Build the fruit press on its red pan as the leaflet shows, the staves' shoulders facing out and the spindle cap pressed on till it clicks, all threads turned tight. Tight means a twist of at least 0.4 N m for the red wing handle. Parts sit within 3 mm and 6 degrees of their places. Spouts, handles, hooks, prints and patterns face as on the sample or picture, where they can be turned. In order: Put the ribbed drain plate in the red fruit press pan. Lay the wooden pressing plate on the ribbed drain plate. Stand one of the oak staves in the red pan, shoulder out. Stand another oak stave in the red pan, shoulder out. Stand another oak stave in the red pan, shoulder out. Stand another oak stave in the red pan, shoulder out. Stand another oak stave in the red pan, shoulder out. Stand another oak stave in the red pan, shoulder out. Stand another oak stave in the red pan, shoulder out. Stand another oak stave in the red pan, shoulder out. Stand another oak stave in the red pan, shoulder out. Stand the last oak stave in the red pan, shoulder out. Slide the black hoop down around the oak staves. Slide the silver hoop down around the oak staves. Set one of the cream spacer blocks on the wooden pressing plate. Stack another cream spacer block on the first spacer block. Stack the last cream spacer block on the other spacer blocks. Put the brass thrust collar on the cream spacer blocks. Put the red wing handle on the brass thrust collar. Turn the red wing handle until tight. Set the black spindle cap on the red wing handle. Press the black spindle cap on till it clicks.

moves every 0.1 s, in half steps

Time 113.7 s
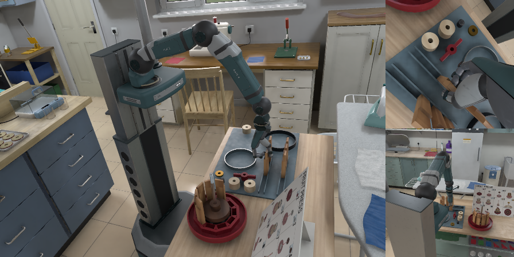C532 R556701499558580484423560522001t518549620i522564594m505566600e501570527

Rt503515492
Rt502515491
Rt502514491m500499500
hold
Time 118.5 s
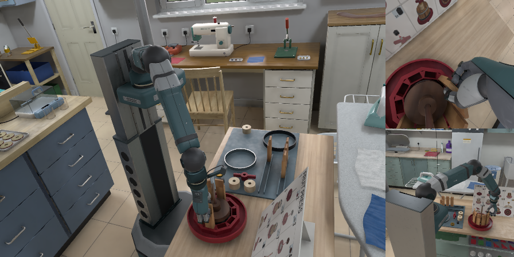C532 R487696431521580557472560425000t517553617i523565594m505568599e458576485

hold
hold
Rt502485506m500499500
Rt502484507
Rt502484506
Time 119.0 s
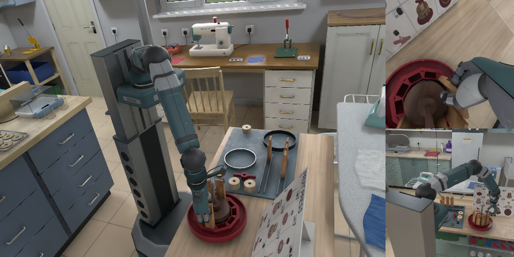C532 R487696431521580557472560425010t519541623i522564594m505567599e458576485

Rt501488503i500500499m500501500
R500500500t499497501
Rt498501500
Rt498503499
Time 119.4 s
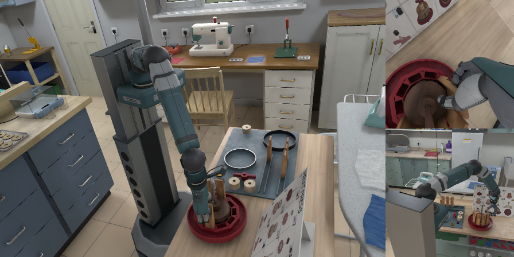C532 R487696431521580557472560425015t518536624i522564593m505568599e458576484

Rt498503499
Rt498502499
hold
Rt499500500
hold
R500498500t499498501
R499486496
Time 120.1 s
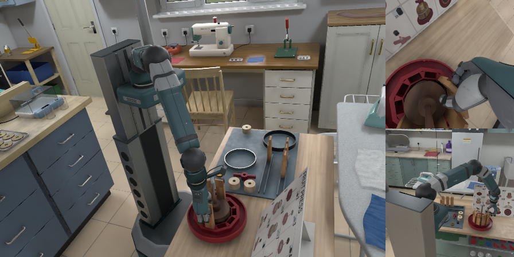C532 R487695431521580557472560425014t515537624i522564593m505568599e458576485

R497470494t500499501
R497458497
R501454501
R508450503500504500500
